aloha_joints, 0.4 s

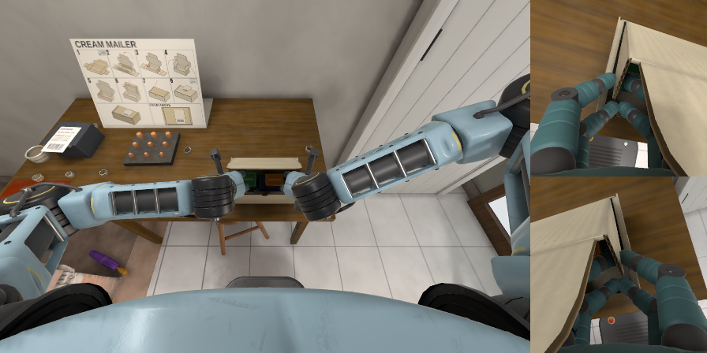R joints 100 31 -123 135 -140 78 42, 402 -88 94, 58 0 -81, -21 -97 -15, 0, tips 19 -6 130, 19 7 130, -19 5 130, -19 -4 130. L joints 51 41 -81 136 -159 96 10, 402 92 94, 58 0 -81, 21 -97 15, 1, tips 19 7 130, 19 -9 131, -19 -7 131, -19 7 131. Torso joints 675. Base. Head 0 58. Camera 121 0 581, 53 0 -85, 0 -100 0
[0.895, 0.716, -1.414, 2.369, -2.767, 1.684, 0.182, 0.01, 0.019, 0.007, 0.130, 0.019, -0.009, 0.131, -0.019, -0.007, 0.131, -0.019, 0.007, 0.131, 1.741, 0.543, -2.148, 2.361, -2.439, 1.358, 0.728, 0.00, 0.019, -0.006, 0.130, 0.019, 0.007, 0.130, -0.019, 0.005, 0.130, -0.019, -0.004, 0.130, 0.675, 0.000, 0.000, 0.000, 0.001, 1.012]

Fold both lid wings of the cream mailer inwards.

[0.896, 0.716, -1.412, 2.364, -2.759, 1.680, 0.176, 0.13, 0.019, 0.014, 0.130, 0.019, -0.017, 0.130, -0.019, -0.014, 0.131, -0.019, 0.014, 0.130, 1.742, 0.547, -2.147, 2.356, -2.433, 1.350, 0.722, 0.00, 0.019, 0.011, 0.120, 0.018, -0.021, 0.112, -0.019, -0.022, 0.112, -0.019, 0.023, 0.111, 0.675, 0.000, 0.000, 0.000, -0.001, 1.010]
